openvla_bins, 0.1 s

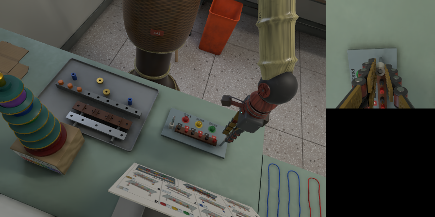R 229 93 733, -13 52 85, -32 79 -53, 15. Base. Camera 743, 13 -52 -84

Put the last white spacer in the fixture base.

127 131 134 128 128 128 1 128 128 128
